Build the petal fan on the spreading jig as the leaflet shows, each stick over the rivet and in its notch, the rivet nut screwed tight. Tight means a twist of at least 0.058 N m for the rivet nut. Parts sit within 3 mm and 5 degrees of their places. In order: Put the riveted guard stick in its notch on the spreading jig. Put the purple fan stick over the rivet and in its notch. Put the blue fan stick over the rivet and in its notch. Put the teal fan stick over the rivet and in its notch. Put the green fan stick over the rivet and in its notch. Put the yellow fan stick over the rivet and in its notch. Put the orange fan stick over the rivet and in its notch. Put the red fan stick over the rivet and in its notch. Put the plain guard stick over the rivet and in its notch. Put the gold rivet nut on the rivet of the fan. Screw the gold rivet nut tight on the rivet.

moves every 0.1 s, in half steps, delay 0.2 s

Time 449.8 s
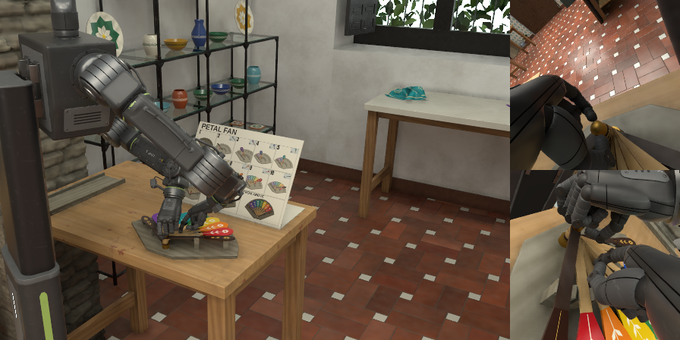C521 R460688607496600501406496535000t527566579i524592602m504534554r492531549l481532545e473610538 L437687598500600499516501599013t514480591i514445592m506463555r492466549l482467545e388625666

Lm500500504r500500504l500500503
Lr500500503
Lr500500502
Ri500500499 Ll501500501
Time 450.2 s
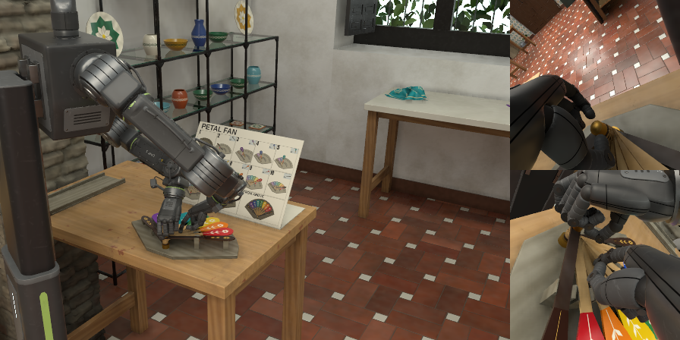C521 R460688607496600501407496535000t527566579i524592602m504534554r492531549l481532545e473610538 L437687598500600499516501599012t515478591i514443591m506464562r492466554l482467549e388625666

hold
hold
Ri500499501
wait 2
Ri500500501
hold
Ri500500499
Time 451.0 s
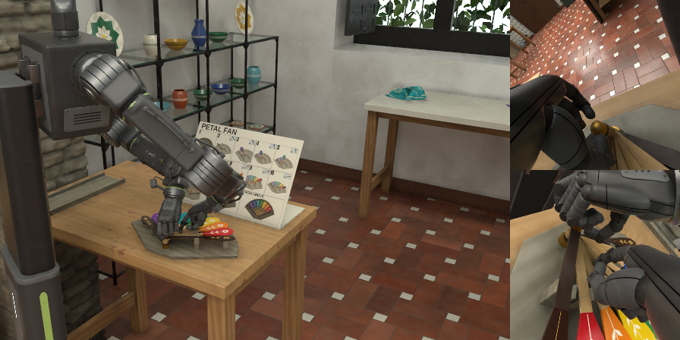C521 R460688607496600501406496535000t527566579i524592602m504534554r492531549l481532545e473610538 L437687598500600499516501599012t515478591i514443591m506464562r492466555l482467550e388625666

Ri500499500
Ri500501499
Ri500499500
hold
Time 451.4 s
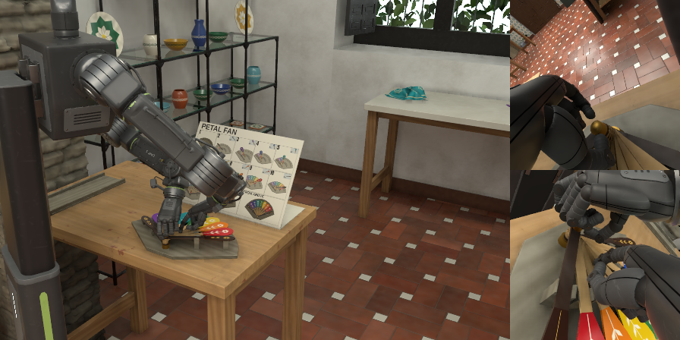C521 R460688607496600501407496535000t527566579i524593602m504534554r492531549l481532545e473610538 L437687598500600499516501599012t515478591i514443591m506464562r492466555l482467550e388625666

hold
L498498500500490500500
L498498500500478500500
L498498502500458500500
Ri500498501 L498498502500444498500
L498500502500432498500
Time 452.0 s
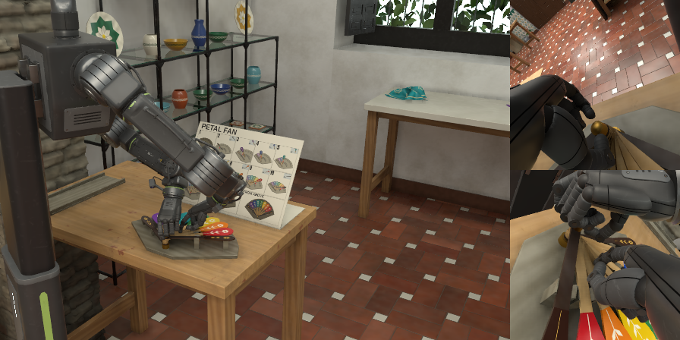C521 R460688607496600501406496535000t527566579i524593601m504534554r492531549l481532545e473610538 L437687598499600499510501599012t515478591i514443591m506464562r492466555l482467550e387625666

L498498502500430498500
L496500500500440500500
L498498500500452500500
L498500500500470500500
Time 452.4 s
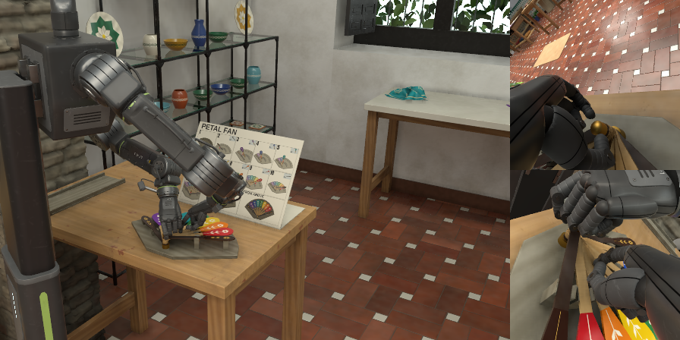C521 R460688607496600501407496535000t527566579i524592602m504534554r492531549l481532545e473610538 L437687599500600500475500597012t515478591i514443591m506464562r492466555l482467550e379628668

hold
Ri499499501
hold
hold
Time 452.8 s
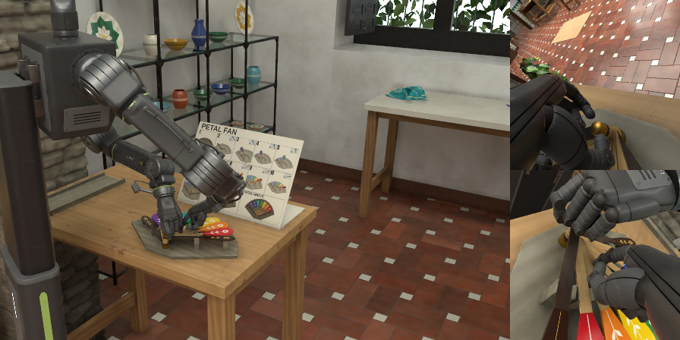C521 R460688607496600501407496535000t527566579i524592602m504534554r492531549l481532545e473610538 L438687599500600500459500591012t515478591i514443591m506464562r492466555l482467550e373631667

R498502500i500499500
R498504500
Ri500500499
Ri500499500
hold
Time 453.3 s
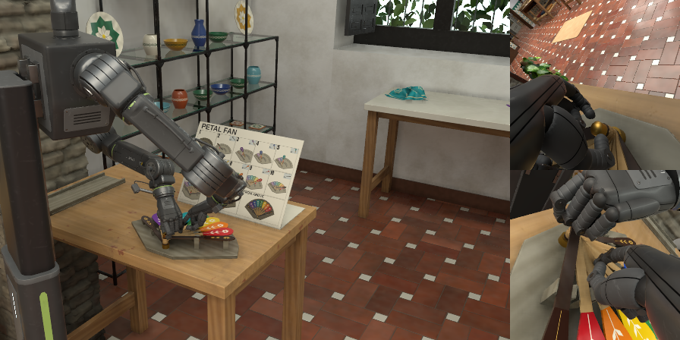C521 R460688607496600501407496535000t527566579i524593602m504534554r492531549l481532545e473610538 L438687599500600500459500591012t515478591i514443591m506464562r492466555l482467550e373631667

Ri500498501
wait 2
Ri499497502 Lt500495500i501505500
hold
Li501505500
Lt499502499i500505500
Lt500503499i500505500
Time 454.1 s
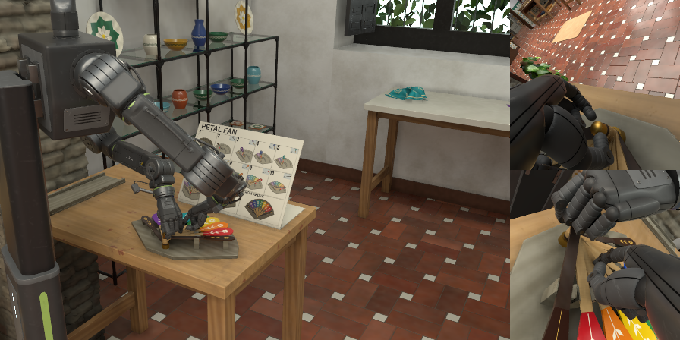C521 R460688607496600501407496535000t527566579i524593602m504534554r492531549l481532545e473611538 L438687599500600500459500591008t515476591i515446592m506464562r492466555l482467550e373631667

Li500505500
Lt500500499i500501500
Lt501491497i502507496m500500499r500500499l500500499
Ri500497500 Lt502484493i503513490m500500497r500500497l500500498
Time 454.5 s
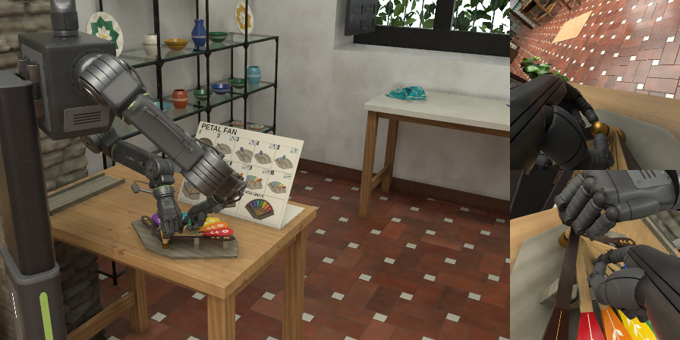C521 R460688607496600501407496535000t527566579i524593602m504534554r492531549l481532545e473611538 L438687599500600500459500591007t514478590i515451592m506464562r492466555l482467550e373631667

Lt503480490i504517487
Ri500498500 L496498500m500500497l501500498
Lt503480489i504519486m500500497r500500498l501500498
Ri500497501 Lr500500498
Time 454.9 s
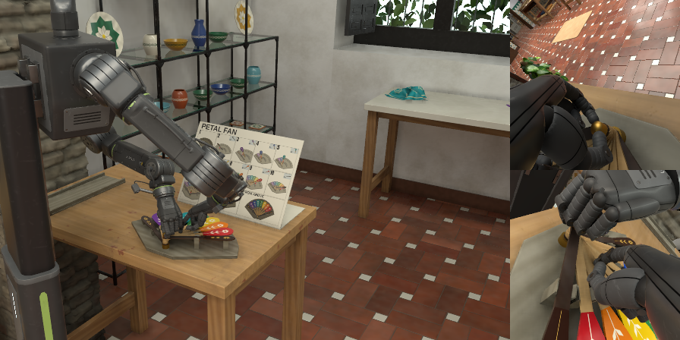C521 R460688607496600501407496535000t527566579i524593602m504534554r492531549l481532545e473611538 L438687599500600500459500591004t514475590i516452591m506464560r492466553l482467548e373631667

Lm500500497r500500498l500500498
hold
Ri499496502 Lm500500497r500500498l500500498
hold
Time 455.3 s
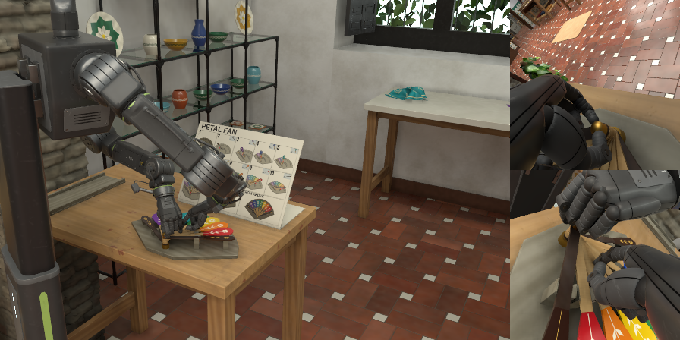C521 R460688607496600501407496535000t527566579i524593601m504534554r492531549l481532545e473611538 L437687599500600500459500591004t514474590i515452592m506463556r492466551l483467546e373631667

hold
Ri499497501 L498500500500512498500m500499499r499499498l500499499
L498500498500524498500
L498500498500534500500
L498500498500538500500
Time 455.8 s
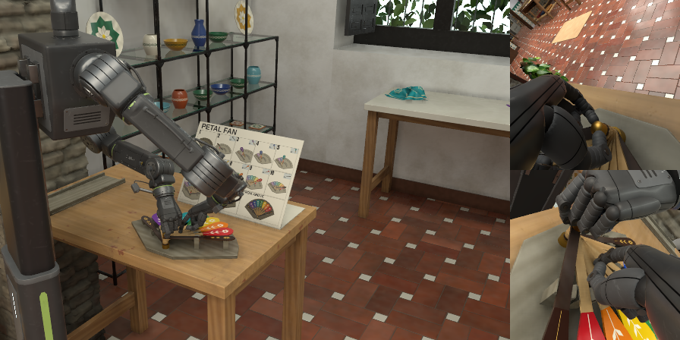C521 R460688607496600501407496535000t527566579i524592602m504534554r492531549l481532545e473611538 L437687599500600500460500591004t514474590i515452592m506463553r492466549l482467544e373631667

L496500498500540500500
L496500498500542500500
L496500498500542500500
Ri499496502 L496500498500540500500
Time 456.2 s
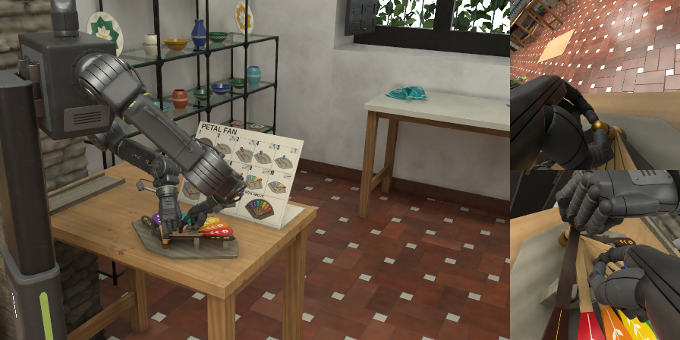C521 R460688607496600501407496535000t527566579i524593602m504534554r492531549l481532545e473611538 L438687599500600499478501598004t516474590i515452592m506463553r491466548l482466544e378629668

L496500500500540500500
L494500500500538500500
L496500500500532500500
Ri499497501 L496500500500524500500t499482489i505520485r500499499l500499499
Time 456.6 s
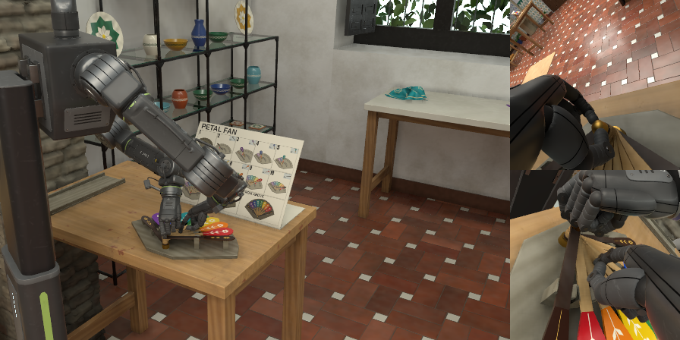C521 R460688607496600501407496535000t527566579i524593602m504534554r492531549l481532545e473611538 L438687598500600499500501600004t517474590i515452592m506463553r491466548l482466544e384627667

L496500500500518500500
L496500500500514500500
L496500500500514500500
Ri499496501 L496500500500514500500
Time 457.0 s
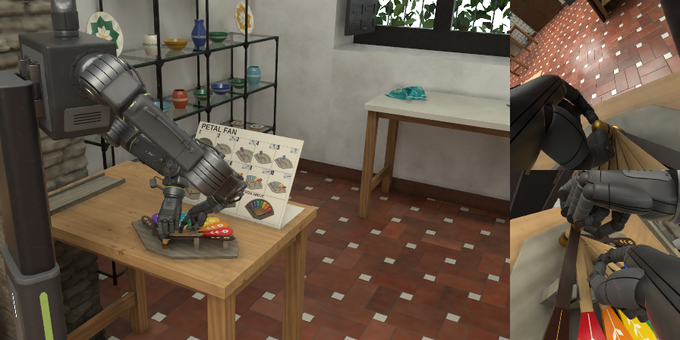C521 R460688607496600501407496535000t527566579i524593602m504534554r492531549l481532545e473611538 L437687598500600499516501599004t517473590i515452592m506463553r491465547l482465543e388625666

L496500500500514500500
L496500500500514500500
L496500500500514500500
L496500500500512500500
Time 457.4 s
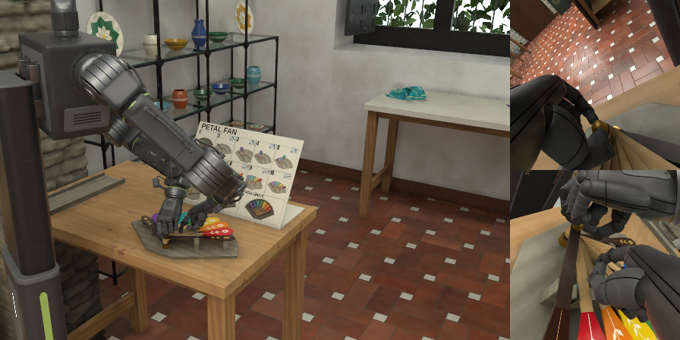C521 R460688607496600501407496535000t527566579i524593602m504534554r492531549l481532545e473611538 L437687598500600499523501597004t517473590i515452592m506463553r491465547l482465543e390625665

R498498500500500500500 L498498500500500500500
hold
hold
Ri500497501 Lt498482489i505520484r500499500
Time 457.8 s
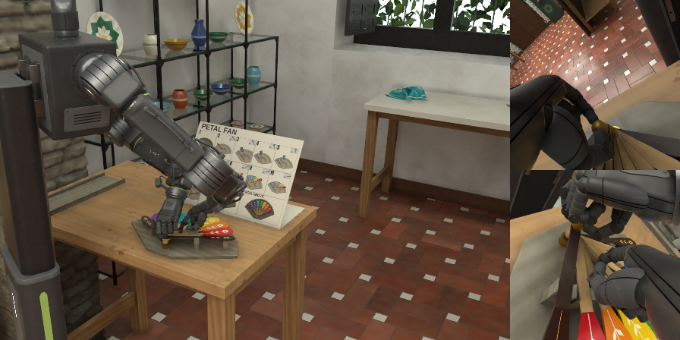C521 R460688607496600501407496535000t527566579i524592602m504534554r492531549l481532545e473611538 L437687598499600499529501596004t517473590i515452592m506463553r491465547l482465543e391624664

hold
Ri500498501
hold
Ri500499501
hold
Ri500499500
hold
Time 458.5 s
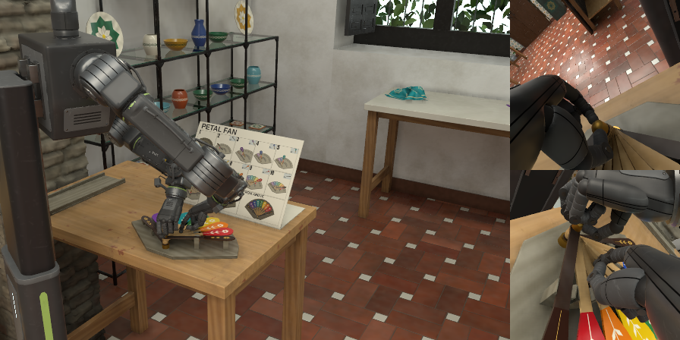C521 R460688607495600501407495535000t527566579i524591603m504534554r492531549l481532545e473610538 L437687598499600499527501596004t516473590i515452592m506463553r492464547l482465543e391624665

hold
hold
R496500500i501500500
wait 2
Lt499490496i503512493
Lt499500500i500501500
Ri500501500 Lt500501500i500499500
R498500500 Lt500502500i500498500
L496500500t500502499i500498499
Lt500503499i500498499
Lt499507500i499493499m500501503r500501503l500501503
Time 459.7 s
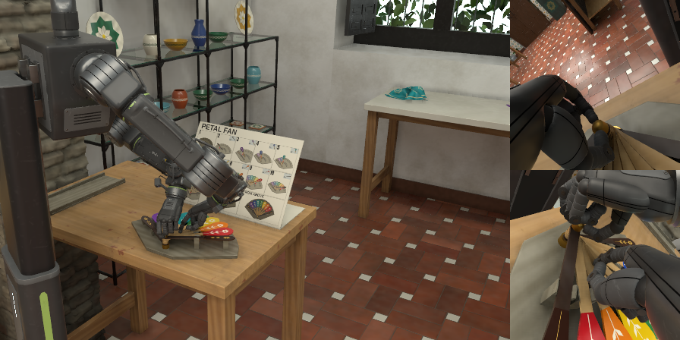C521 R460688607496600501407495535000t527566579i525593602m504534554r492531549l481532545e473611538 L438686598499600499527501596007t516475590i515449593m506463553r492464547l482465543e391624665

Lt498504501m500501506
Lt499500501m500501506r500502504l500501505
Li500499500m500500505r500501504l500500503
Ri499500500 Lt500498500m500500504r500500503l500500502
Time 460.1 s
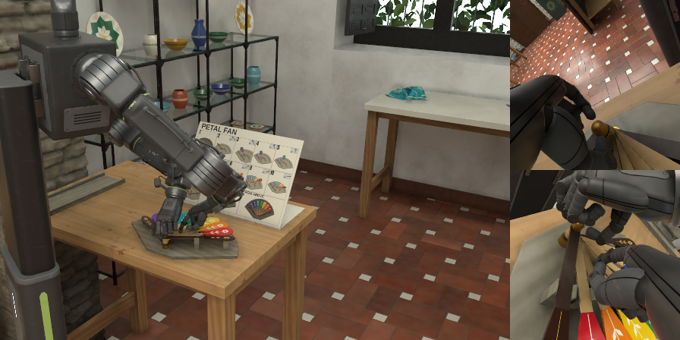C521 R460688607496600501407495535000t527566579i525593602m504534554r492531549l481532545e473611538 L437687598499600499527501596015t515481590i514443592m506464557r492465550l482466545e391624665

Lr500499503l500500501
Lr500500502l500500501
Ri500499500
Ll501500501
Lr500500501l501501501
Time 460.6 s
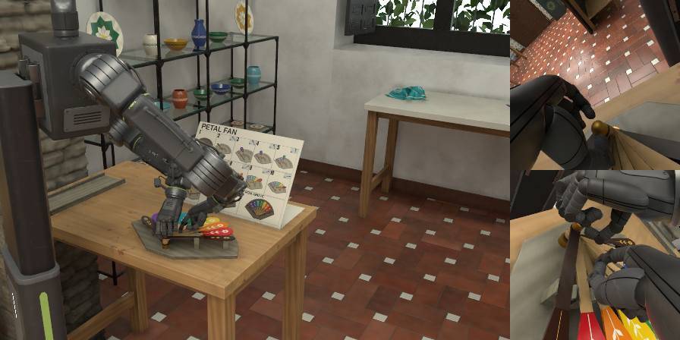C521 R460688607496600501407495535000t527566579i524593602m504534554r492531549l481532545e473611538 L437687598499600499527501596012t515478590i514443592m506464562r492466555l482466549e391624665

Ll501501501
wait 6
L498500500500488500500
L498500500500472500500
L498500502500450500500
L498498502500432500500
L498498502500420498500
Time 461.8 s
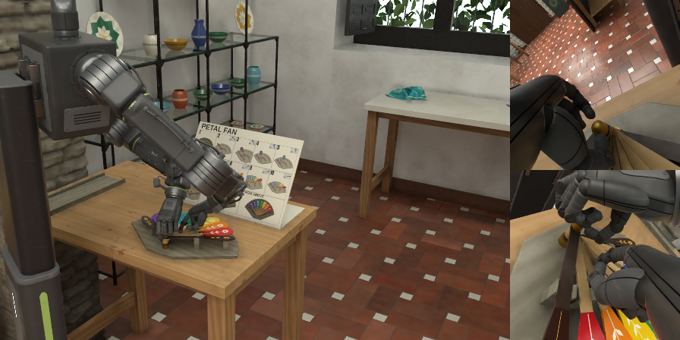C521 R460688607496600501407495535000t527566579i524593602m504534554r492531549l481532545e473611538 L437687598499600499522501598012t515478590i514443592m506464562r492466555l482467550e390625665

L498498502500418498500
Ri500498501 L498498500500428498500
L498500500498444498500
L498500500500464498500
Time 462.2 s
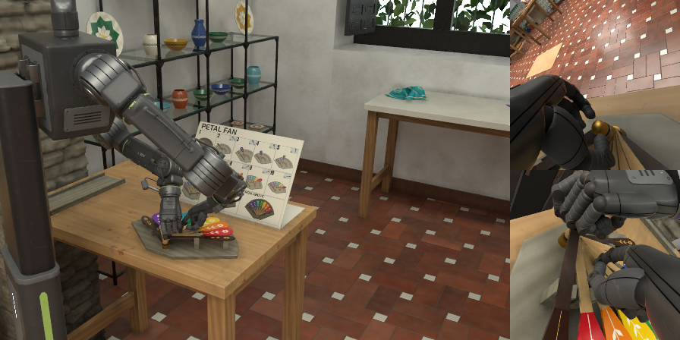C521 R460688607496600501407496535000t527566579i524593602m504534554r492531549l481532545e473611538 L438687598500600499483501599012t515478590i514443592m506464562r492466555l482467550e380628668

hold
L498498500
hold
hold
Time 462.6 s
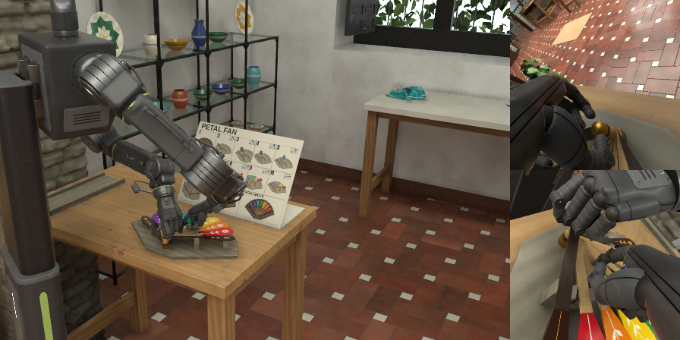C521 R460688607496600501407496535000t527566579i524592602m504534554r492531549l481532545e473611538 L438687599500600499459501591012t515478590i514443592m506464562r492466555l482467550e373631667

Ri499499500
L496500500
R498502500 L494502500
R498504500
Ri500499501
L496500500
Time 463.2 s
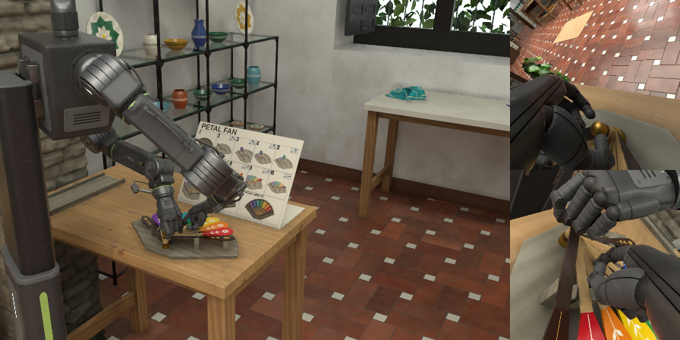C521 R460688607496600501407496535000t527566579i524592602m504534554r492531549l481532545e473611538 L437687599501600499458501591012t515478590i514443592m506464562r492466555l482467550e373631667

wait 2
Lt500495500i501505500
hold
Li501505500
Lt499503500i500505500
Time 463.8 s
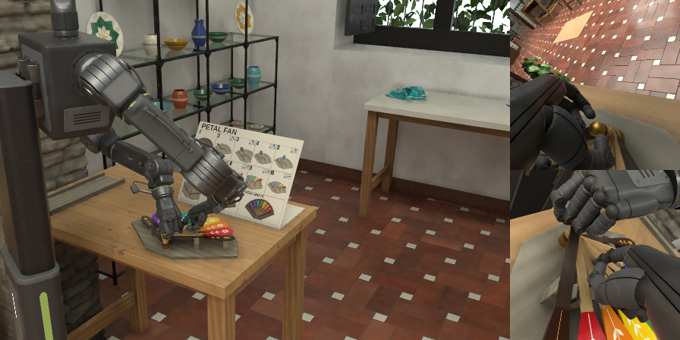C521 R460688607495600501407495535000t527566579i524593602m504534554r492531549l481532545e473611538 L437687599501600499458501591011t515477591i515444592m506464562r492466555l482467550e372631667

Li500505500
Li501505500
Lt501497499i501503498
Lt501488495i502510493m500500498r500500498l500500499
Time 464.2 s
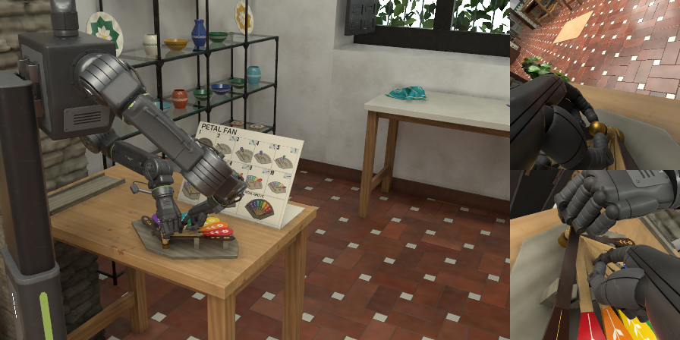C521 R460688607495600501407495535000t527566579i524593602m504534554r492531549l481532545e473611538 L437687599501600499458501591007t514477591i515450592m506464562r492466555l482467550e372631667

Lt502482491i503515488m500500497l500500498
Lt502481490i504517487r500500497
Lt502481490i504519487m500500497l501500498
Ri500498500 Lt502480489r500500498l501499498
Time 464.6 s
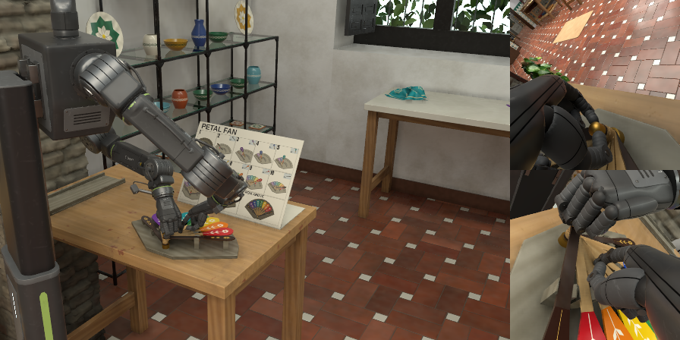C521 R460688607495600501407495535000t527566579i524593602m504534554r492531549l481532545e473611538 L437687598501600499458501591004t514474590i516452591m506464560r492466554l482467548e372631667

Li504519486m500500497r500500498
Lr500500498l500500498
hold
Ri500497501 Lm500500497r500500498l500500498
L498500500500502500500
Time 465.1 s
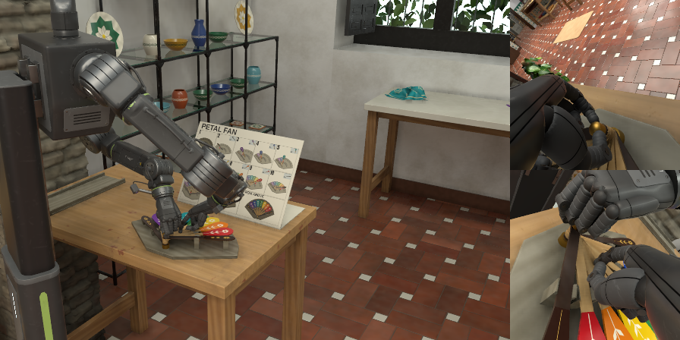C521 R460688607495600501407495535000t527566579i524593601m504534554r492531549l481532545e473611538 L437687599501600499458501591003t514474591i516452592m506464556r492466551l482467546e372631667

L498500500500512500500
Ri500496501 L498498500500524500500i504520485m500499499r500499498l500499499
L498498500500534500500
Ri499496502 L496498500500538500500
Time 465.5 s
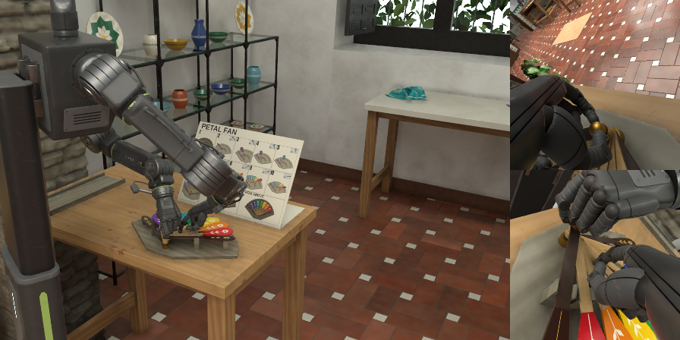C521 R460688607495600501407495535000t527566579i524592601m504534554r492531549l481532545e473611538 L437687599501600499461501592003t515474591i516452592m506464553r492466549l482466544e373631667

L496500498500540500500
Ri499496502 L496500498500540500500
Ri499497502 L496500498500542502500r499499499l500499499
L496500500500540500500
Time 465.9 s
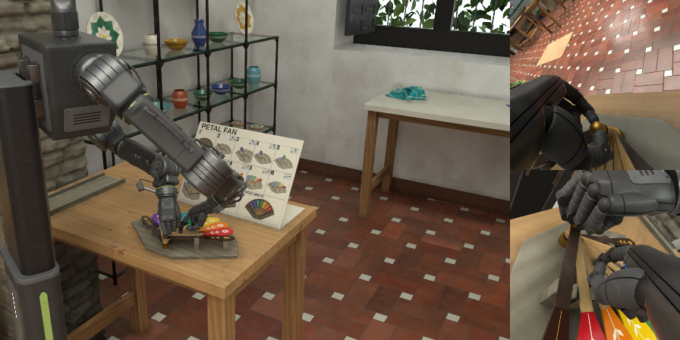C521 R460688607495600501407495535000t527566579i524592602m504534554r492531549l481532545e473611538 L437687598501600499480501598004t515474591i515452592m506463553r492465548l482466543e378629668

L498500500500540500500
Ri499496501 L496500500500540500500
L496500500500540500500
L496500500500540500500
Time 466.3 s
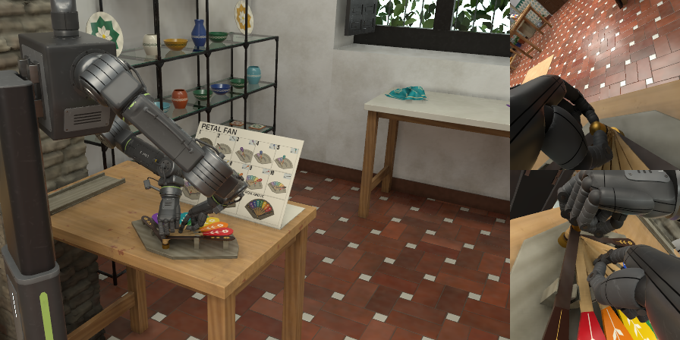C521 R460688607495600501407495535000t527566579i524593602m504534554r492531549l481532545e473611538 L437687598500600499502501600004t515474591i515452592m506463553r491464547l482465542e384627668

Ri500497501 L498500500500532500500
L498500500500524500500
Ri500497501 L498500500500518500500
L498500500500516500500
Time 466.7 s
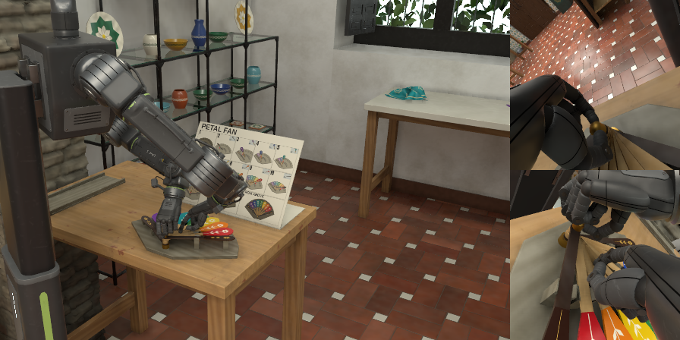C521 R460688607495600501407495535000t527566579i524592602m504534554r492531549l481532545e473611538 L437687598500600499523501597004t516474591i515452592m506463553r491464547l482465542e389625666

R498498500500500500500 L498500500500496500500
hold
hold
hold
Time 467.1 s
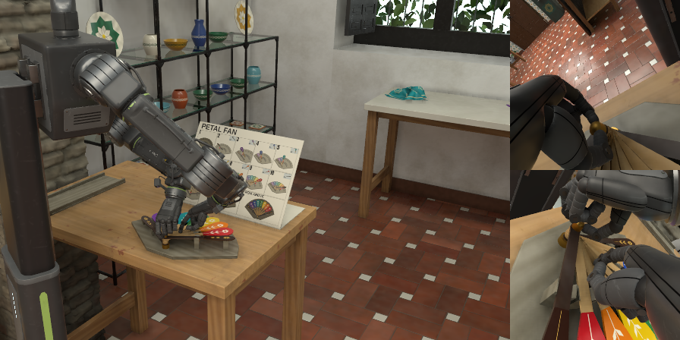C521 R460688607495600501407495535000t527566579i524592602m504534554r492531549l481532545e473611538 L437687598500600499527501596004t515474591i515452592m506463553r491464547l482465542e391624665

Ri500498500
hold
Ri500499500
Ri500498501
hold
Ri499499500
Ri499500500
hold
Ri500501500
Ri500500501
hold
Ri501500500
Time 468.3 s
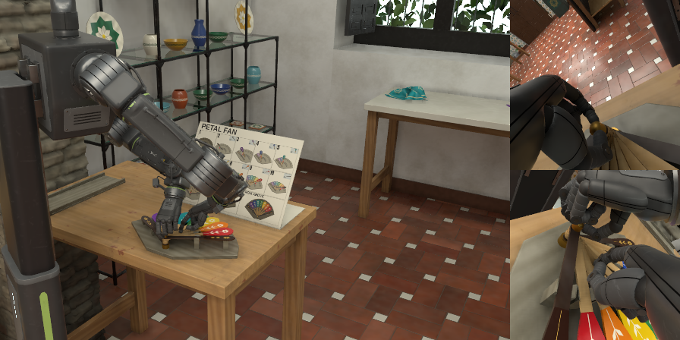C521 R460688607495600501407495535000t527566579i524592602m504534554r492531549l481532545e473611538 L437687598500600499524501597004t515474591i516452592m506463553r491464547l482465542e390624665

Ri500499500
hold
Ri500500499 Lt500481488
hold
Ri500501500
hold
Ri500499500 Lt500488494i503513492
Ri500499500 Lt500498499i501503499
Lt500501500i500499500
R498500500 Lt500502500i500498500
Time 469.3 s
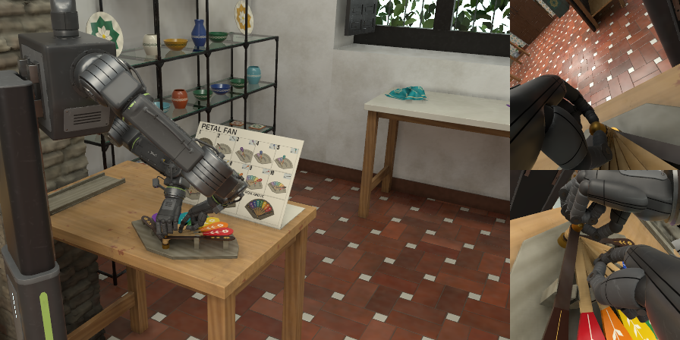C521 R460688607495600501407495535000t527566579i524592602m504534554r492531549l481532545e473611538 L437687598500600499524501597004t515474591i515452592m506463553r491464547l482465542e390624665

Lt500502500i500498500
Lt500503500i500498500
Ri500499501 Lt499506500i499493499m500501503r500500501l500501502
Lt499503499m500500505r500501503
Lt499500500m500500505r500502506l501502505
Lt500498500m500500505l500501503
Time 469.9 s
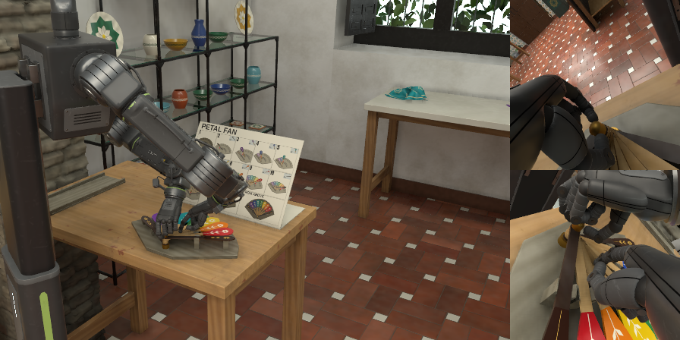C521 R460688607495600501407495535000t527566579i524593602m504534554r492531549l481532545e473611538 L437687598500600499524501597011t515479591i515447592m506463554r491464547l482465543e390624665

Lm499500504r500500503l501502503
Lm499500503r500499503l501501502
Lm500500502r500500502l501501502
Lr500500502
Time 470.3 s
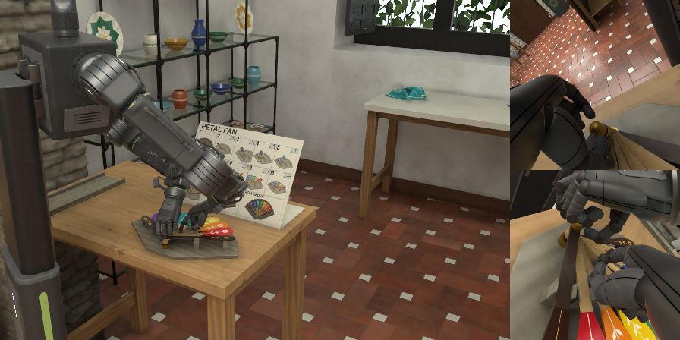C521 R460688607495600501407495535000t527566579i524593602m504534554r492531549l481532545e473611538 L437687598500600499524501597013t514479591i514443591m505463560r491466553l482467547e390624665

Ll500500501
Lr500500501
Ri500500499 Ll500499501
hold
Ri500499500
hold
Ri500498501
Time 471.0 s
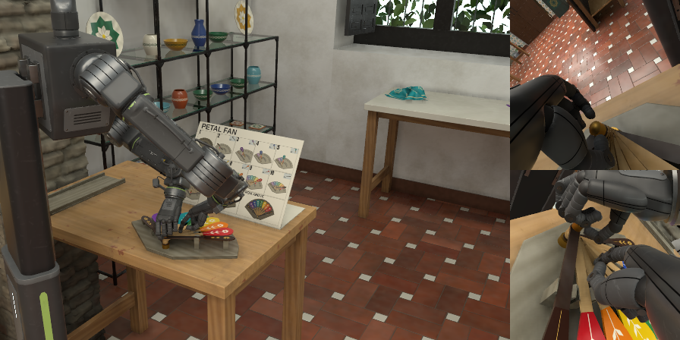C521 R460688607495600501407495535000t527566579i524593601m504534554r492531549l481532545e473611538 L437687598500600499524501597013t514478591i514443591m505463562r491466556l482467550e390624665

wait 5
L498498500500488500500
Ri500499501 L498498500500472500500
L498498502500446500500
L498498502500426498500
L496498502500412498500
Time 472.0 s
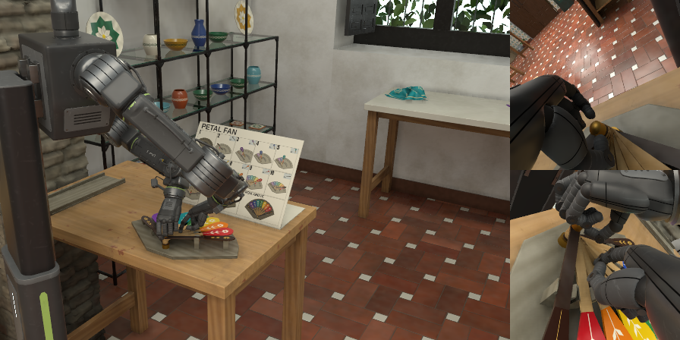C521 R460688607495600501407495535000t527566579i524593602m504534554r492531549l481532545e473611538 L437687598500600499516501599013t514478591i514443591m505463562r491466556l482467550e389625666

L496498500500410498500
L496498500498422498500
L498498500498438498500
L498500500500462498500
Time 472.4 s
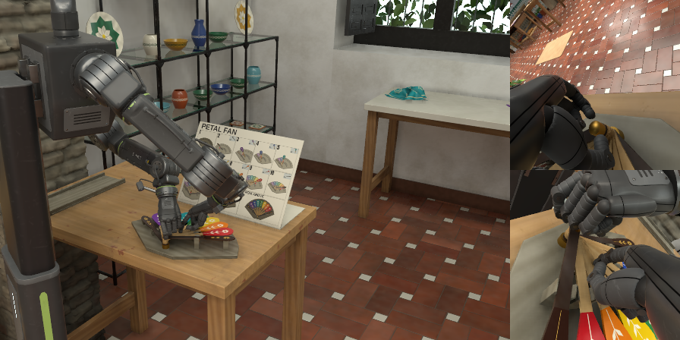C521 R460688607495600501407495535000t527566579i524592602m504534554r492531549l481532545e473611538 L437687599500600499471501596013t514478591i514443591m505463562r491466556l482467550e378629668

L498500500500480500500
hold
Ri500500499
hold
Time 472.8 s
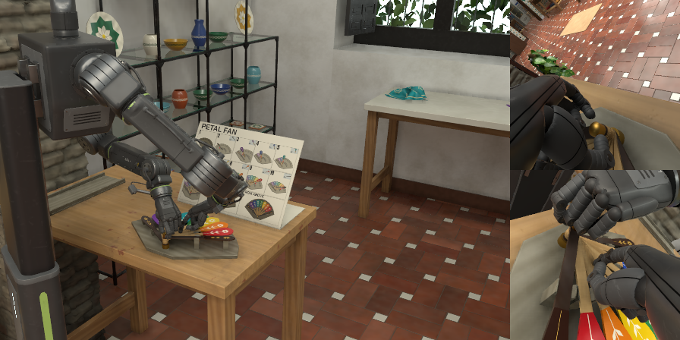C521 R460688607495600501407495535000t527566579i524592602m504534554r492531549l481532545e473611538 L437687599500600499451501587013t514478591i514443591m505463562r491466556l482467550e370632666

hold
R496502500i500498501
R498504500
hold
Ri500499501
